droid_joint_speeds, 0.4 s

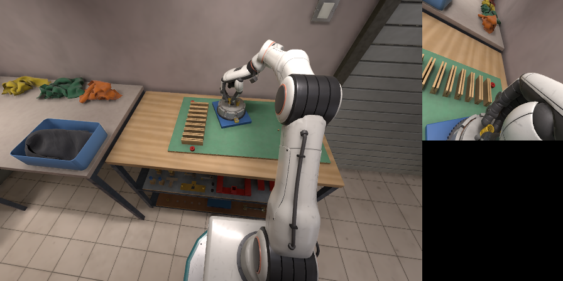R joints 1 38 70 20 72 -104, 752 130 904, 2 2 -100, 40 92 2, 7, tips 22 53 177, 34 82 178, 8 80 178, -14 60 79, -31 59 72. Torso joints 406. Base. Head 5 52. Camera 18 164 1466, 62 6 -78, 9 -100 0

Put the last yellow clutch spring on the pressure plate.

[0.00, 0.04, 0.05, 0.06, -0.08, -0.04, 1.00, 0.000, 0.000, 0.000, 0.000, 0.000, 0.000, 0.000, 0.000, 0.000, 0.000, 0.000, 0.000, 0.000, 0.000, 0.000, 0.000, 0.000, 0.000, 0.000, 0.00, 0.00]
